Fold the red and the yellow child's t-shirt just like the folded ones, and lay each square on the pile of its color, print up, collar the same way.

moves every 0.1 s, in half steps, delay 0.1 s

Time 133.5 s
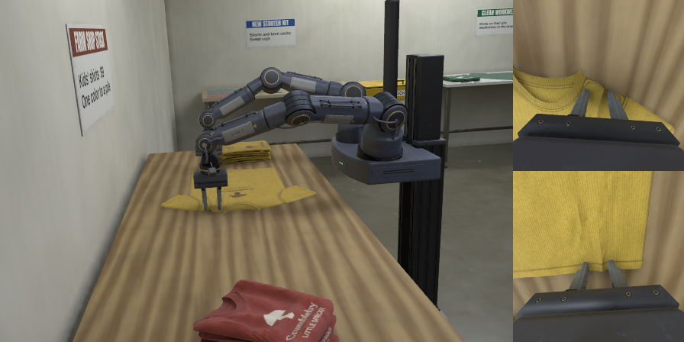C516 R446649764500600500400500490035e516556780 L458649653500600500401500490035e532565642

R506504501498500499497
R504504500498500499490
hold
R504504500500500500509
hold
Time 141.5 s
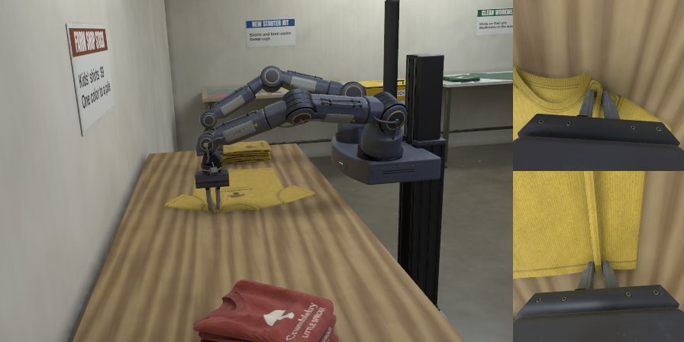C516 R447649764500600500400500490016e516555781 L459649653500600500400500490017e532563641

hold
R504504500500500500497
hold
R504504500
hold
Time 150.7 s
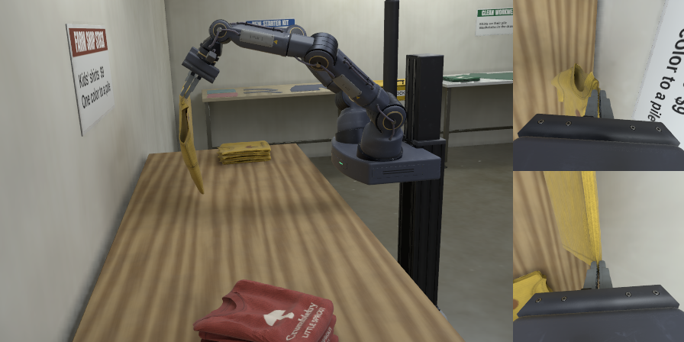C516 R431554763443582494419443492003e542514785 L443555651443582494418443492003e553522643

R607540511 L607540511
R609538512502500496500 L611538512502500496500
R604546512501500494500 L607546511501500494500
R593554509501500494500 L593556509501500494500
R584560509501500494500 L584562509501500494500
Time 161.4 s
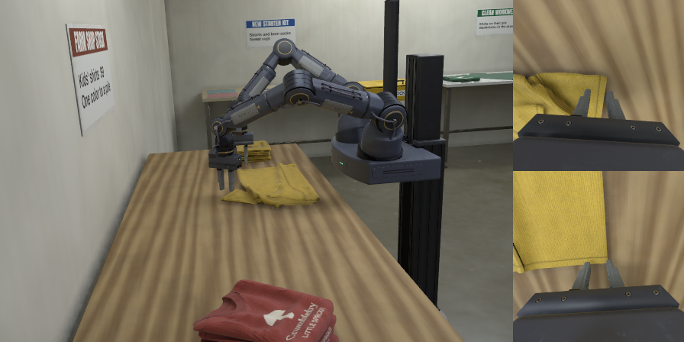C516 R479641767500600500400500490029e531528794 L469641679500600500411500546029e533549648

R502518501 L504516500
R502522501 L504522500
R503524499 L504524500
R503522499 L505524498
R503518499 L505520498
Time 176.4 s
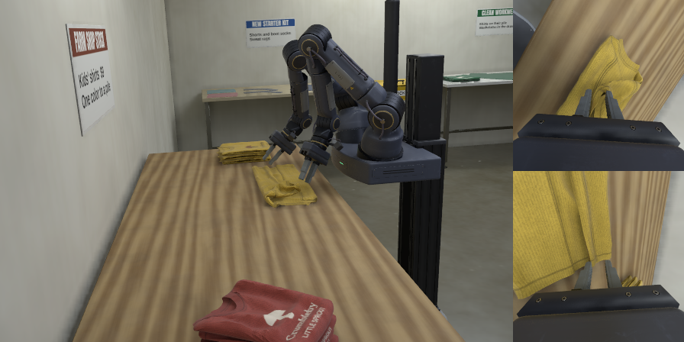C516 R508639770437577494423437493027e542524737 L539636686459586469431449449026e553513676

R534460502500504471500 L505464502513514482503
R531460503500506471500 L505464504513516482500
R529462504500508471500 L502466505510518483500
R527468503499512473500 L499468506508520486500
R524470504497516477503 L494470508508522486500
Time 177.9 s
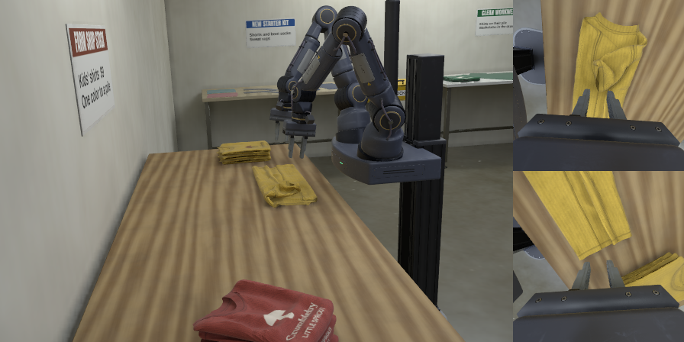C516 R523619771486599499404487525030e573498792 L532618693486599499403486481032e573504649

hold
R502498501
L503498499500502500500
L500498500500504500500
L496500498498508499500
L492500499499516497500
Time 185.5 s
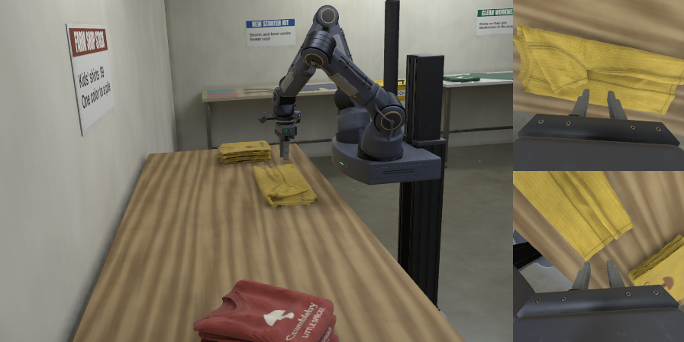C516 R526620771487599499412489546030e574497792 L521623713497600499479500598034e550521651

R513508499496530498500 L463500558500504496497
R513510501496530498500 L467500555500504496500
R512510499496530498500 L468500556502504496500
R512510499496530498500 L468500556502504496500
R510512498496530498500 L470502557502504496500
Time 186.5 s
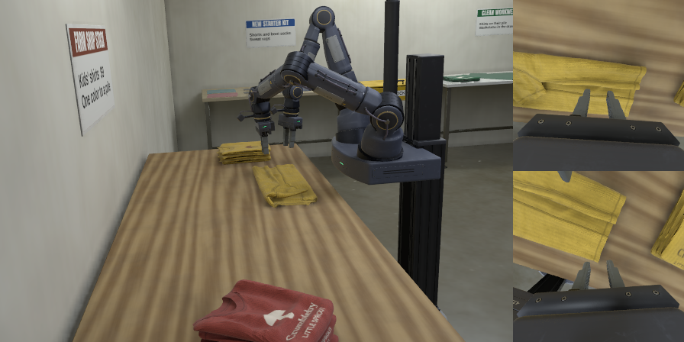C516 R530626771490599499448496586030e570498786 L504624742505600501486500599031e535537675

R503522497497530501500 L481520557500502496500
R503526497496530500500 L484528556500502496500
R502532496496530498500 L485538557501502498500
R502534496496528498500 L487544558501502498497
R502532496497526501500 L490542551501502498500
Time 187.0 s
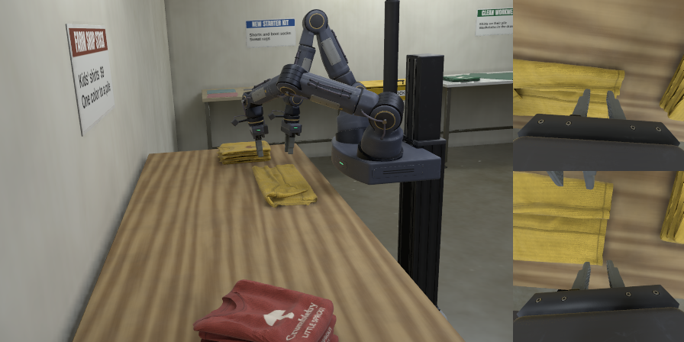C516 R530633771490599499473498596030e562500780 L499631758509600500488501599031e531548691

R502528496497524501500 L493538545501502498500
R503520497498518499500 L496528533
R502514496498512499500 L498520523503502499500
L501510512
hold
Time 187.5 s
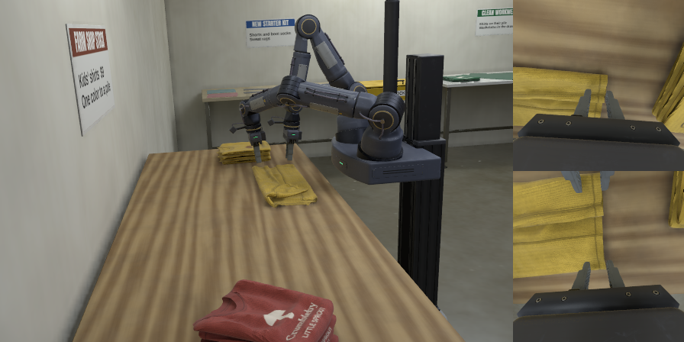C516 R530639770490599499490500599030e554504775 L498639767511599501490500599028e532558703

R503498499
hold
hold
L501498498
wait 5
R502500496 L502496496
hold
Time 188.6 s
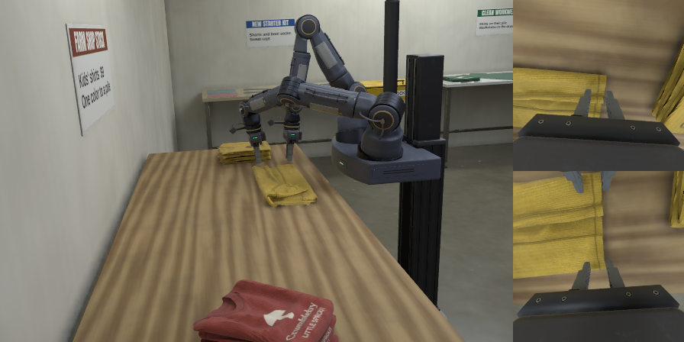C516 R530639770490599499489500599030e553504775 L498640767511599501490500599028e532559703

hold
hold
R503500497 L503502499
R503504497 L503506499
R504510495 L502510496
R502516495 L502514496
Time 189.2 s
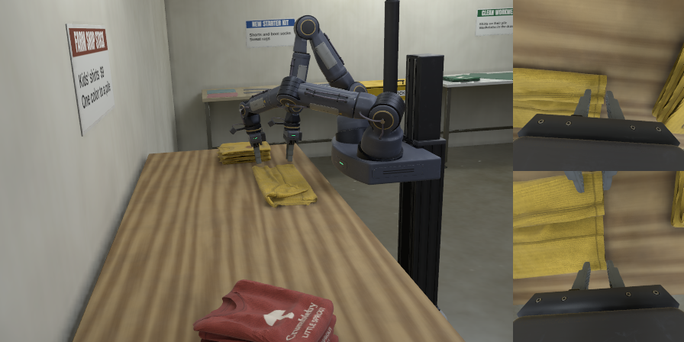C516 R530640770490599499489500599030e553505774 L498640767511599501490500599028e532559703

R502518495 L502518495e495516498
R503520493 L502520495e495518498
R503520493 L502520495e496514498
R503522493 L502520496e498514499
R502518495 L502518496
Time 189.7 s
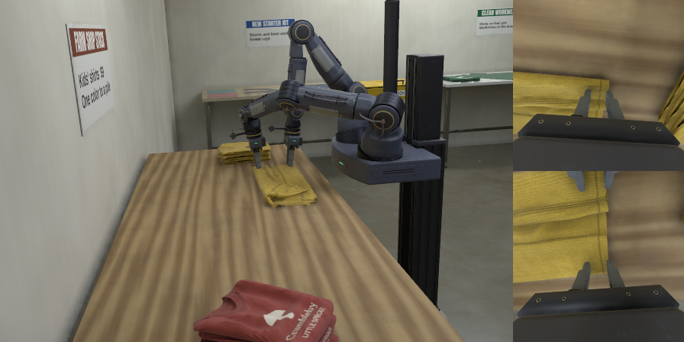C516 R531646769490599499489500599030e547509771 L498646766511599501490500599028e531562702

R502516495 L502516496
R502512495 L502512496
R502508496 L502508496
R503504497500500500497
R503504497500500500509
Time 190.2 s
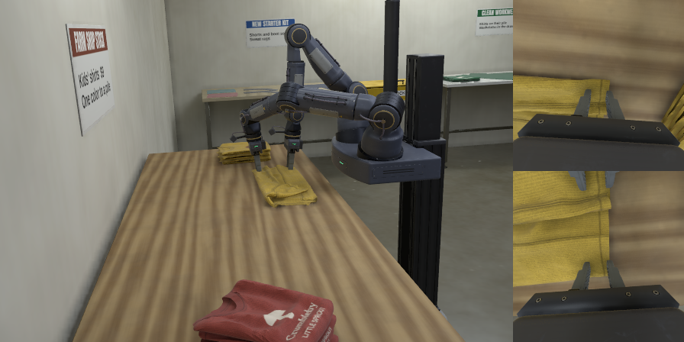C516 R531649768490599499490500599030e543512768 L497648766510599502490500599028e530564702

L503506497
hold
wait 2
R502504496500500500497 L502506495498500499497
R502504495500500500492 L503506493498500499492
R502504495 L503506493
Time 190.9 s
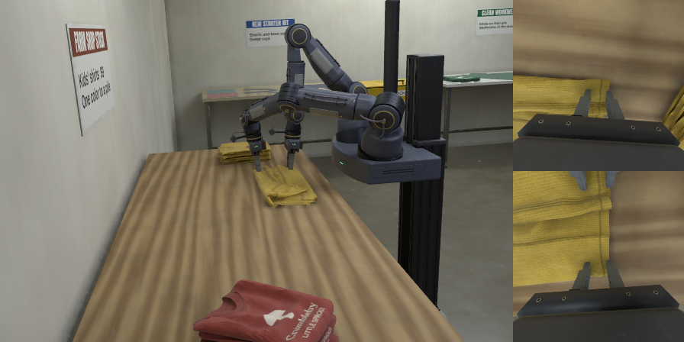C516 R531649768490599499490500599029e543512767 L497649766510599501490500599028e530564702

R502504495500500500490 L504506491
R502504495 L504506491
R502504495498500499493 L504506491500500500492
R502504495
R502504495500500500496 L503506493498500499496
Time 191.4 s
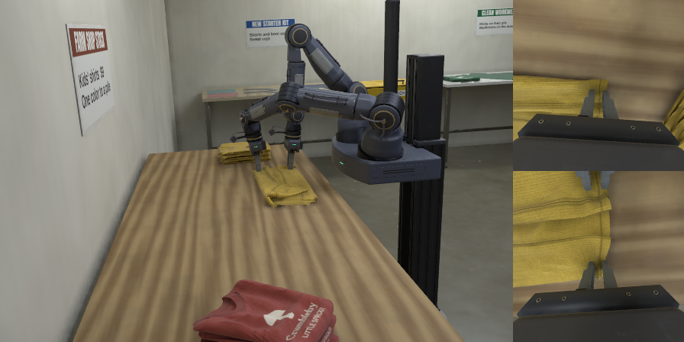C516 R531649767490599499490500599014e543512767 L498649765510599501490500599013e530564701

R503504493 L503506493
R503504493500500500497 L502506490498500499497
R503504493
L503506493500500500495
R503504493 L503506493
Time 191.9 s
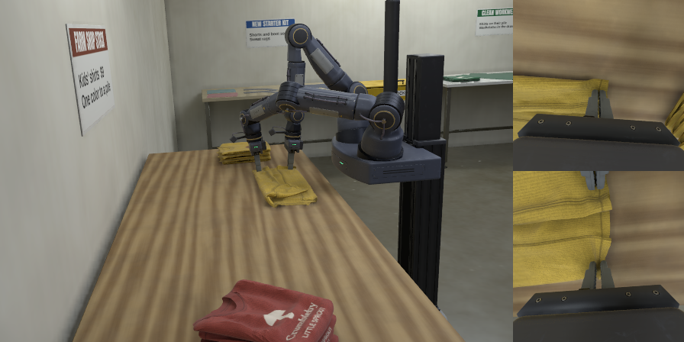C516 R531649766490599499490499599008e543512765 L498649764510599501490500599002e530563701

L504504491
hold
hold
hold
L503494497
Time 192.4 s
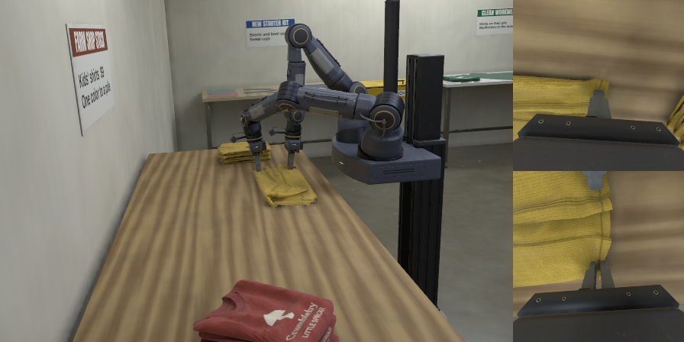C516 R531649765490599499490499599008e543512765 L498649763510599502490499599000e530563699

L503484497498500499510
R503504497 L505480498500500500509
L506480501500500500524
L504484500
L504486502500500500525
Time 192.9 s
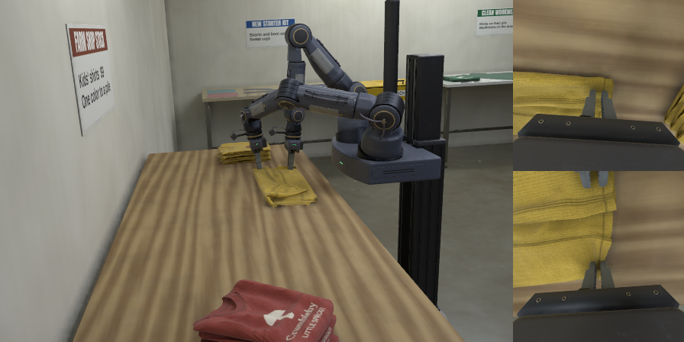C516 R531649765490599499490499599008e543512765 L498645763510599501490500599010e530561699

L504490500
L504494500500500500532
hold
hold
hold
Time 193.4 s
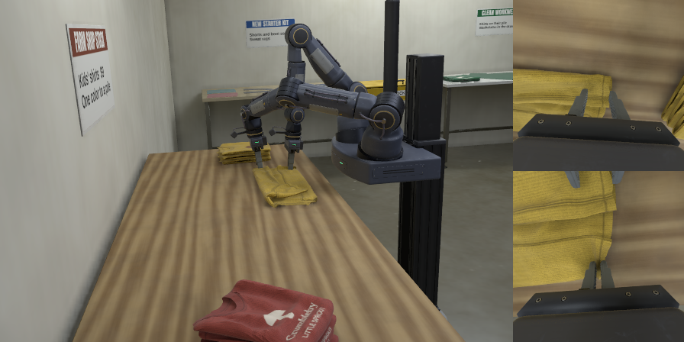C516 R531649765490599499490500599008e543512765 L499644764511599501490500599040e530559699

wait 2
L503504497
L503510497
L502514496
L502514496
L502514496
L502514496500500500497
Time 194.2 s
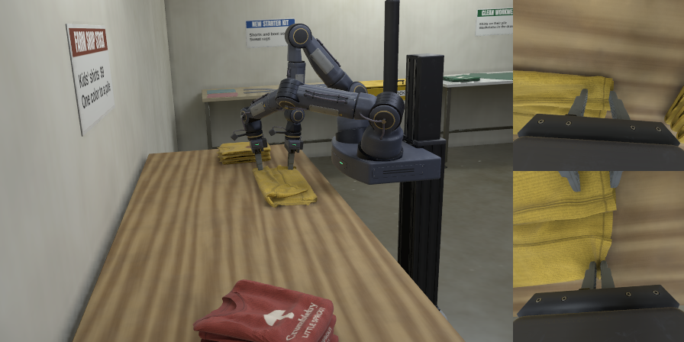C516 R531649765490599499490500599008e543512765 L499646763511599501490500599040e530561699

L502512496500500500508
L502510496
L502508496
hold
hold
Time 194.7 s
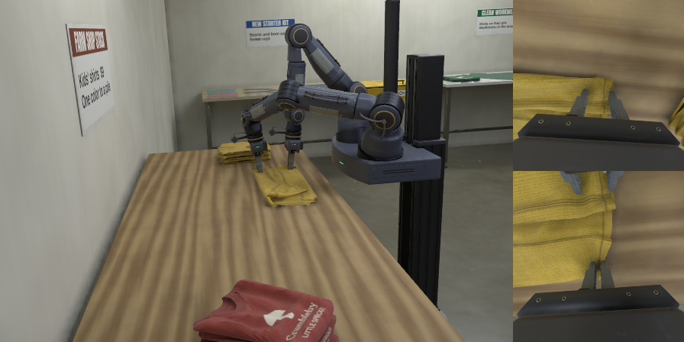C516 R531649765490599499490500599008e543512765 L499649763510599501490500599038e530562699

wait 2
L502508495500500500496
L503508493500500500491
hold
L503508493498500499490
L504508491
L504508491500500500492
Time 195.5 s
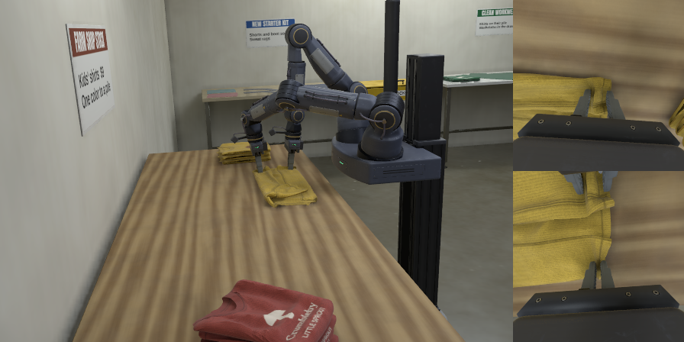C516 R531649765490599499490500599008e543512765 L499649762510599501490500599029e530562698

L504508491
L503508493498500499495
L503506493
L503506493498500499496
L504508491
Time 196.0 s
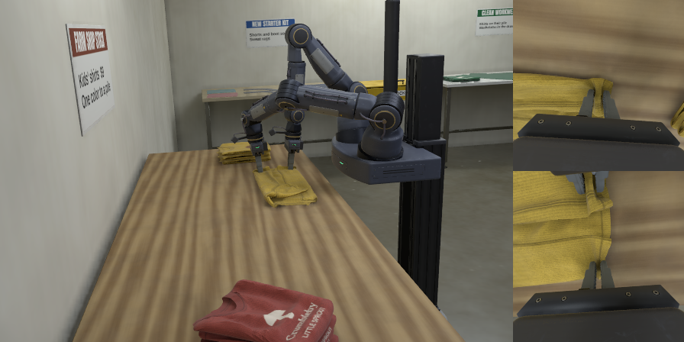C516 R531649765490599499490500599008e543512765 L499649761510599501490500599014e529561698

L503508493500500500496
L503506493
L503506493500500500497
L504506491
hold
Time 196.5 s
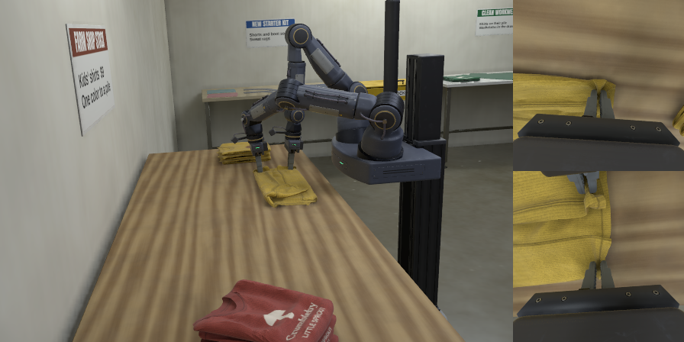C516 R531649765490599499490500599008e543512765 L499649760510600501490500599005e529561696

L503506493498500499495
L503506493
hold
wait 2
R504496495 L503498493501500498500
R503486493502500501500 L504488491503500499500
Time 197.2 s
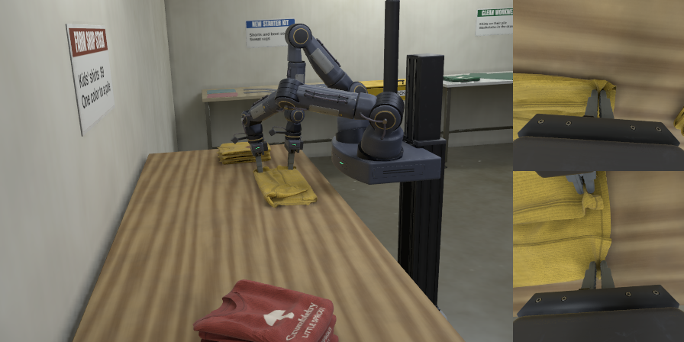C516 R531649765490599499490500599008e543512765 L499649760510599501490500599004e529560696

R503472488504500502500 L504474486504500500500
R505460485506500501500 L505460485506500501500
R505452478508500501500 L504450482508500501500
R505446474510500502500 L503446479508500501500
R506446472508500501500 L501448474508500501500e501474450
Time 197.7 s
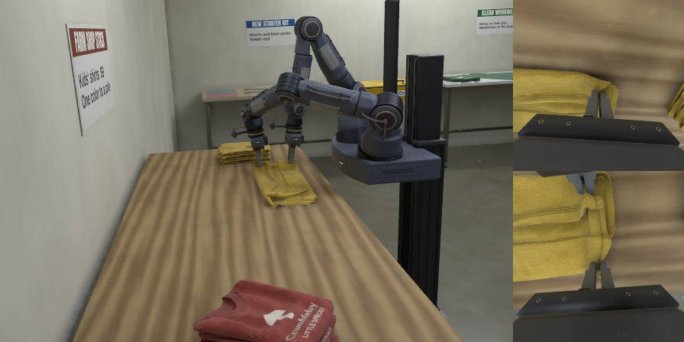C516 R532638761489599505490494599008e557504758 L499639755510599507490494599004e529552687

R505448469509500500500 L502450470509500500500e502474446
R504450467509500500500 L502452466509500500500e505472445
R506452463508500501500 L505454465508500501500
R505454459508500501500 L506456463508500501500
R506454457508500501500 L505454460508500501500
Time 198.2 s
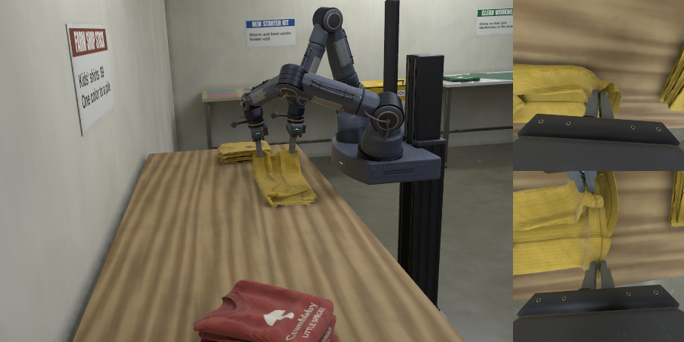C516 R532627753488599511490487599008e571499754 L500628748509599513490487599004e530546676

R507458455509500500500 L504458456509500500500
R506460452508500501500 L505464454509500500500
R507466450508500501500 L505468454508500501500
R509472451508500501500 L505472454508500501500
R508476449509500500500 L505476450508500501500
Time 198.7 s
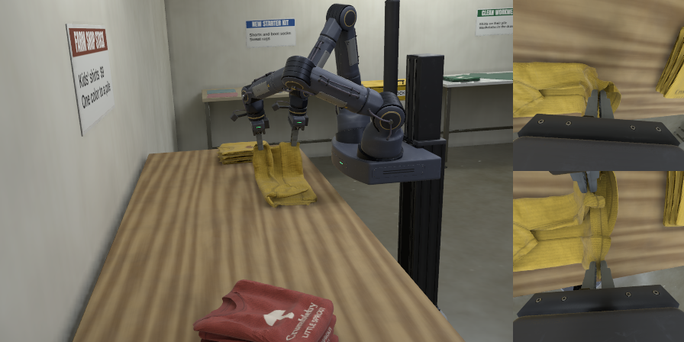C516 R534616739487597520490479597008e585497748 L501617735508597522490479597004e535538658

R508478449509500500500 L505478450509500500500
R507480444508500501500 L507480446509500500500
R508482442508500501500 L507482444509500500500
R508484442508500501500 L507484444508500501500
R508486442511500500500 L507486444510500502500
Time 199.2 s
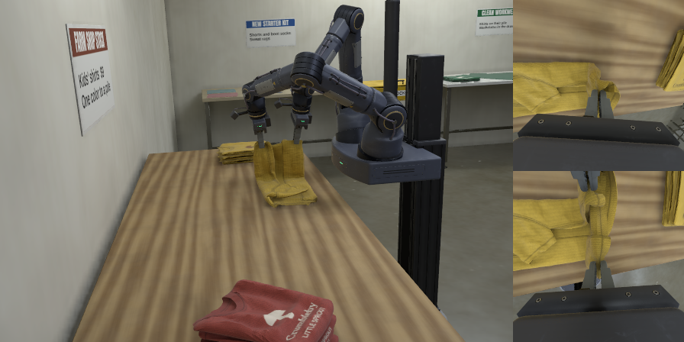C516 R535611725487595527490471595008e590500740 L502613721508595529490472595004e542535643

R508488442510500502500 L507488444510500502500
R508492442508500501500 L507492444509500500500
R509498445506500501500 L508498449509500500500e526512446
R508504442509500500500 L507502446509500500500
R508508442509500500500 L507508444508500501500
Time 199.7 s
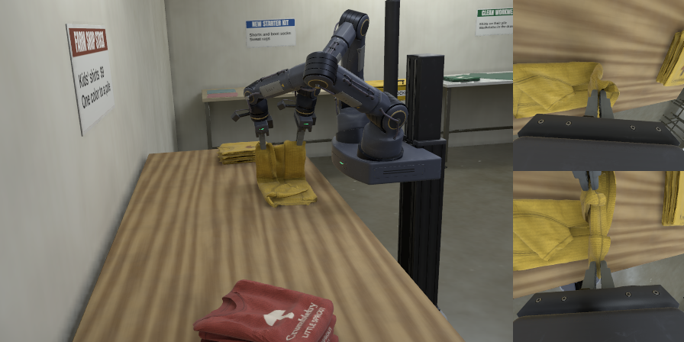C516 R537610711486593534491464593008e592504731 L503611708507593536490464593004e548535632

R508512442508500501500 L507510446508500501500
R507516444508500501500 L508514447508500501500
R507518446508498501500 L506516448509500500500
R506520448508500501500e502546451 L508520449509500500500
R508522449508500501500 L507520450510500502500
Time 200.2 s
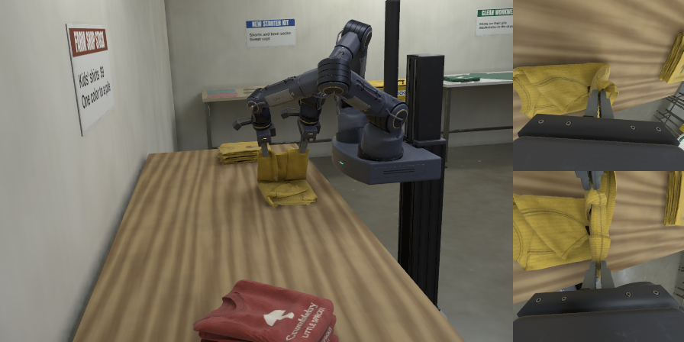C516 R538613696485590542491457590008e592513718 L505615694506590543490457590004e556539620

R508524449508500501500 L508522453510500502500
R508526453508500501500 L506522457508500501500
R506530457508500501500 L505528459508500501500
R506534457508500501500 L507532459508500501500
R505538459508500501500 L506536461509500500500
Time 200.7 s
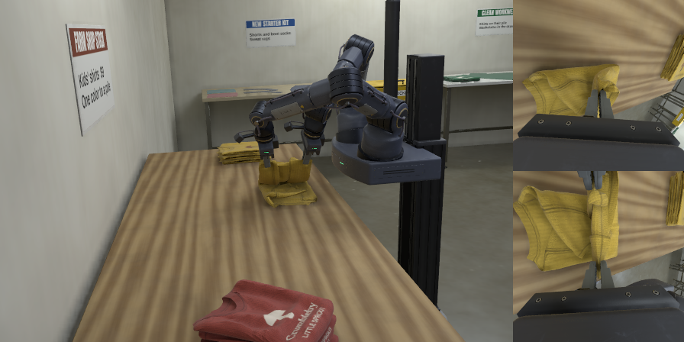C516 R540621683484586549491449586007e591526706 L506622681505586551491450586004e563545610

R506542461509500500500 L506538463509500500500
R506544463509500500500 L505540465508500501500
R506546463508500501500 L507542466510500502500
R504544467508500501500 L508542468510500502500
R505546469510500502500 L507542470511500500500e518564475
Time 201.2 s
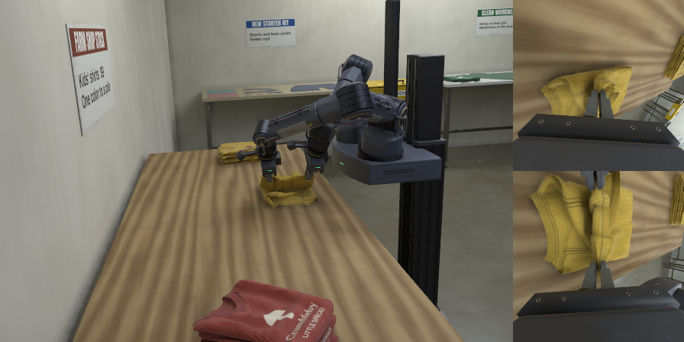C516 R541632673484581556492442581007e588542697 L507632671504581558491443581004e568555603

R505542474510500502500 L504538476511500500500e520572476
R505538480508500501500 L505534480510500502500e521574479
R502530486506500501500 L504528486e518560484
R502520490504500500500 L504520491504500502500e516544489
R502510496
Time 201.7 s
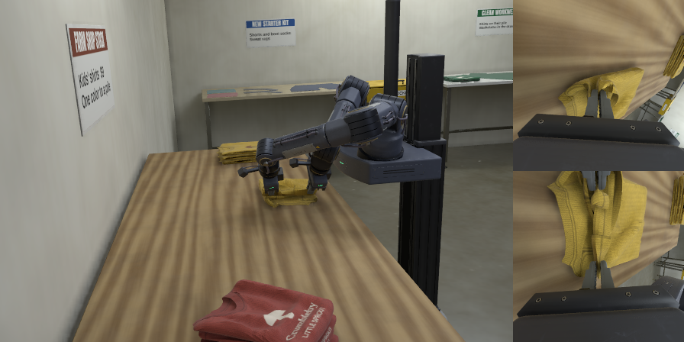C516 R542642666483576562492436576007e584560692 L508641666504577564492437577004e573571598

R502502501
hold
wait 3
R500498504
L500500504
R500498504
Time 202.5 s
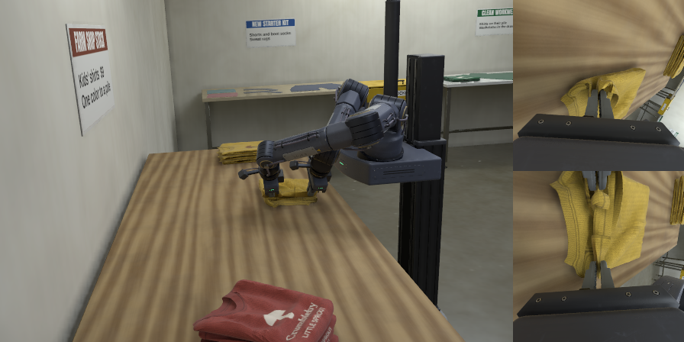C516 R542643666483576563492436576007e584562692 L508642665504576564492436576004e574574597

hold
hold
hold
R501500503500500500515 L502498501500500500519
hold
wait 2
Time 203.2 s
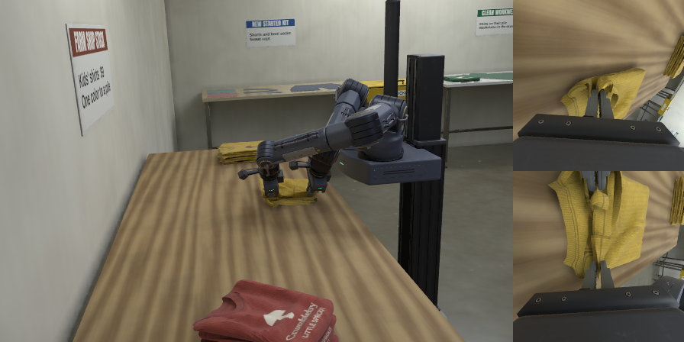C516 R541643666484576563492436576007e584562692 L508642665504576564492436576004e574574597

hold
hold
L503498503
hold
hold
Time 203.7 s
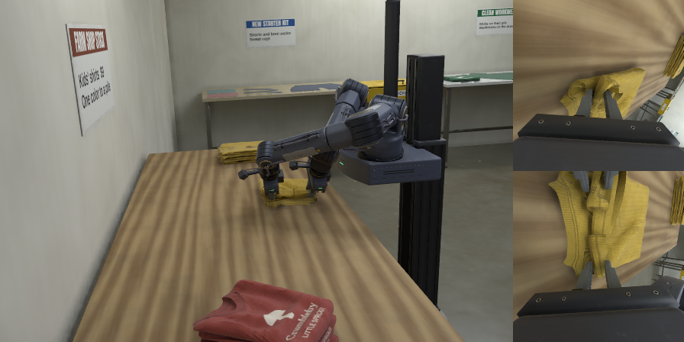C516 R541643666484576563492436576022e584562692 L508642665504576564492436576023e574574597

hold
R503494497497500501500 L502494495498500499500
R504488491494500499500 L503488488496500498500
R505478485489500500500 L502480481492500499500
R503472484487500499504 L502472481489500500504
R503464488483500499500 L504464486485500500500
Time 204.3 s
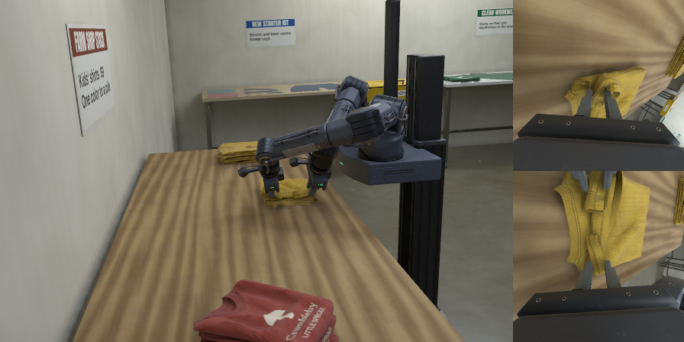C516 R542640664484579559492440579022e584560692 L508640662504579562492439579023e575571597

R502458496481500498507 L503458493483500499507
R502452501479500497500 L501456498481500498500
R504452502479500497503 L500456500479500497506
R502456505478500499500 L501458503477500498500
R501460512478500499503 L501460507475500497503
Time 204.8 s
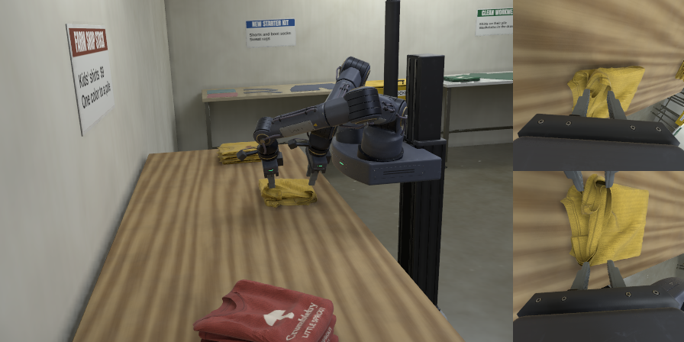C516 R542629662485588544491454588032e586544697 L508629660505588548491453588032e573558600

R499464522477500498500 L501464518475500497500
R498466530475500497500 L499468526475500497500
R497472536477500496500 L501472531477500498500
R499478537481500498503e507446538 L501476533479500497503
R499484530487500499500 L500484529486500498500
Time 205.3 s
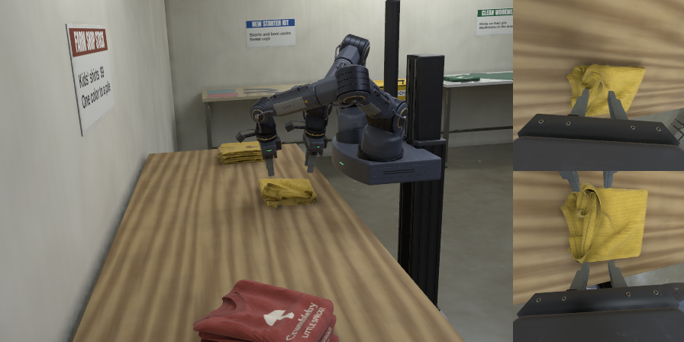C516 R541621669487596525490473596038e588525707 L508621666507596528490473596038e568544608

R501488522491500500500 L500488520489500500500
L500494509
R502498505498500499500
hold
R501498503
